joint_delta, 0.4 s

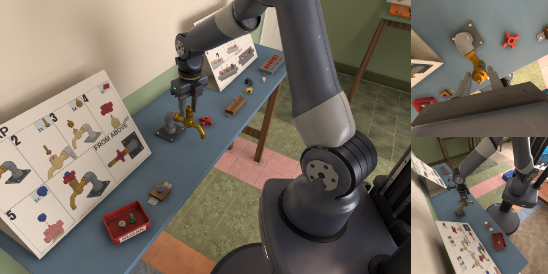R joints 49 42 85 1 54 -2, 369 -359 129, 1 0 -100, -74 -67 -1, 38. Torso joints 548. Camera 352 394 686, -4 -75 -66, -100 1 6

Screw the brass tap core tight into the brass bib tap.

R500501498500502003500
